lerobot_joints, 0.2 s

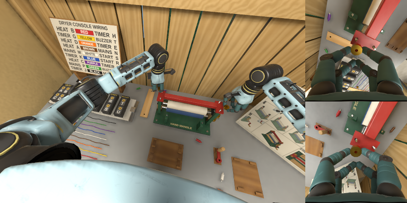R joints 53 49 -54 88 66 -95 5, 513 -300 1039, 0 0 -100, 91 42 0, 20, tips 19 -18 131, 19 18 131, -19 7 128, -19 -6 129. L joints 58 17 -57 75 54 -101 70, 537 97 1039, 0 0 -100, -91 -42 0, 20, tips 18 19 131, 19 -18 131, -19 -6 131, -19 5 132. Torso joints 861. Base. Camera 121 16 1549, 53 13 -84, 24 -97 0
{"right_j1.pos": 52.6, "right_j2.pos": 49.4, "right_j3.pos": -53.6, "right_j4.pos": 88.1, "right_j5.pos": 66.4, "right_j6.pos": -95.0, "right_j7.pos": 5.2, "right_grip.pos": 18, "right_thumb_x.pos": 18.5, "right_thumb_y.pos": -18.5, "right_thumb_z.pos": 130.6, "right_index_x.pos": 18.6, "right_index_y.pos": 17.9, "right_index_z.pos": 130.9, "right_middle_x.pos": -18.6, "right_middle_y.pos": 6.6, "right_middle_z.pos": 128.5, "right_ring_x.pos": -18.6, "right_ring_y.pos": -5.6, "right_ring_z.pos": 128.6, "left_j1.pos": 57.7, "left_j2.pos": 17.1, "left_j3.pos": -56.8, "left_j4.pos": 74.8, "left_j5.pos": 53.7, "left_j6.pos": -100.6, "left_j7.pos": 70.1, "left_grip.pos": 18, "left_thumb_x.pos": 18.5, "left_thumb_y.pos": 18.8, "left_thumb_z.pos": 130.9, "left_index_x.pos": 18.6, "left_index_y.pos": -17.6, "left_index_z.pos": 131.0, "left_middle_x.pos": -18.6, "left_middle_y.pos": -6.2, "left_middle_z.pos": 131.5, "left_ring_x.pos": -18.6, "left_ring_y.pos": 4.7, "left_ring_z.pos": 131.5, "t1.pos": 861.1, "forward.pos": 0.0, "left.pos": 0.0, "turn_left.pos": 0.0}

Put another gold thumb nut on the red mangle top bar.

{"right_j1.pos": 52.5, "right_j2.pos": 49.3, "right_j3.pos": -53.7, "right_j4.pos": 88.4, "right_j5.pos": 66.4, "right_j6.pos": -95.1, "right_j7.pos": 5.6, "right_grip.pos": 5, "right_thumb_x.pos": 18.5, "right_thumb_y.pos": -11.4, "right_thumb_z.pos": 127.8, "right_index_x.pos": 18.6, "right_index_y.pos": 5.5, "right_index_z.pos": 125.9, "right_middle_x.pos": -18.6, "right_middle_y.pos": 0.8, "right_middle_z.pos": 125.6, "right_ring_x.pos": -18.6, "right_ring_y.pos": -0.1, "right_ring_z.pos": 125.7, "left_j1.pos": 57.7, "left_j2.pos": 16.8, "left_j3.pos": -56.8, "left_j4.pos": 74.4, "left_j5.pos": 53.7, "left_j6.pos": -100.4, "left_j7.pos": 69.9, "left_grip.pos": 5, "left_thumb_x.pos": 18.5, "left_thumb_y.pos": 11.0, "left_thumb_z.pos": 128.6, "left_index_x.pos": 18.6, "left_index_y.pos": -4.7, "left_index_z.pos": 126.7, "left_middle_x.pos": -18.6, "left_middle_y.pos": 8.1, "left_middle_z.pos": 124.6, "left_ring_x.pos": -18.6, "left_ring_y.pos": -9.9, "left_ring_z.pos": 124.4, "t1.pos": 861.1, "forward.pos": 0.0, "left.pos": 0.0, "turn_left.pos": 0.0}
